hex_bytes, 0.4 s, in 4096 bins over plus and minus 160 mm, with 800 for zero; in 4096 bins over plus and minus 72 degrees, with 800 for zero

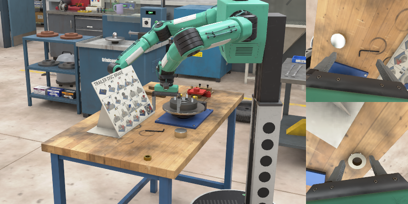R -218 787 2433, 0 100 0, -93 0 -36, 67. L 67 679 2016, 0 100 0, -97 0 23, 110. Base. Camera 806, 0 30 95, 100 0 0

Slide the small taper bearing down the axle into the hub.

80B8028027F87FC800AA5800800800800800800009800800800
